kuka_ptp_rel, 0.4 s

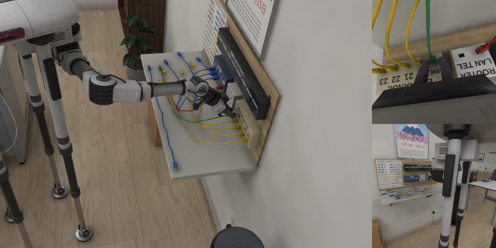R joints 98 100 -100 89 86 -37 20, 716 -516 921, 66 -27 -70, 38 92 1, 27. Torso joints 597. Base. Camera -211 -1331 1988, 47 55 -69, 81 -58 8

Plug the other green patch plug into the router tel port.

PTP_REL {A1 4.79, A2 4.19, A3 1.59, A4 11.57, A5 -2.42, A6 -0.69, A7 7.09}
